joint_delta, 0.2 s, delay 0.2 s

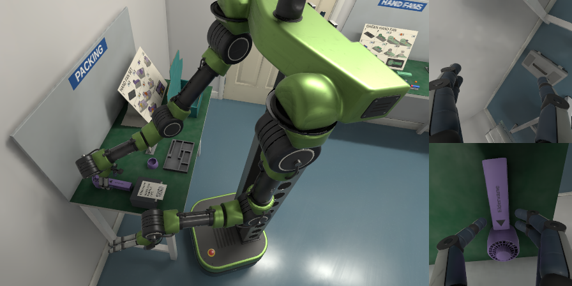R joints -13 34 44 -31 -104 -52, 606 -153 44, 0 0 -100, 43 90 0, 49, tips 0 -33 146, 12 33 147, -12 33 147. L joints -3 -6 105 3 -94 2, 531 191 94, 71 -5 -71, -71 -2 -71, 126, tips 0 75 145, 12 -74 147, -12 -74 147. Torso joints 722. Base. Camera 369 515 1083, -22 -59 -78, -96 26 8

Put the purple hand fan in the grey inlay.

R500516445505534521490t500502500i500497500m500497500 Li500500500m500500500 B500500500
